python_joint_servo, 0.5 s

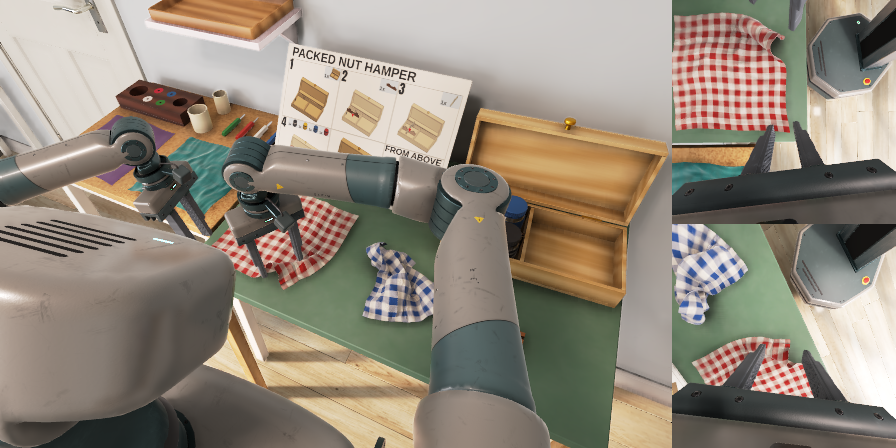R joints 85 -3 -86 97 -96 97 53, 476 149 866, 3 -3 -100, -74 67 -4, 68. L joints 70 70 -71 119 92 -84 -43, 492 352 850, 0 -21 -98, -100 1 0, 34. Torso joints 625. Base. Camera 28 -169 1569, 61 26 -75, 33 -94 -5
right.servo_j([1.478, -0.059, -1.508, 1.702, -1.678, 1.686, 0.922])
right.gripper.move(0.068)
left.servo_j([1.219, 1.222, -1.239, 2.080, 1.608, -1.468, -0.746])
left.gripper.move(0.034)
torso.move(0.625)
base.move(0.000, 0.000, 0.000)

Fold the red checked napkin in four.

right.servo_j([1.452, -0.060, -1.533, 1.698, -1.709, 1.664, 0.919])
left.servo_j([1.219, 1.224, -1.239, 2.082, 1.609, -1.469, -0.745])
